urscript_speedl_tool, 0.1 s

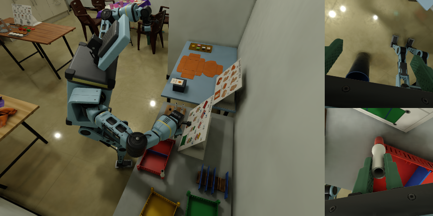R 88 939 567, 0 100 0, 28 0 -96, 18. L -120 587 1279, 0 100 0, 12 0 -99, 110. Base. Camera 1070, 0 75 66, 100 0 0

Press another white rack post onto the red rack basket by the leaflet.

speedl(in_tool([0.001, -0.003, 0.028, 0.00, 0.00, 0.00]), a=5) # right
rq_move(254) # right
speedl(in_tool([0.000, 0.000, 0.000, 0.00, 0.00, 0.00]), a=5) # left
rq_move(0) # left
set_base([0.000, 0.000, 0.00])
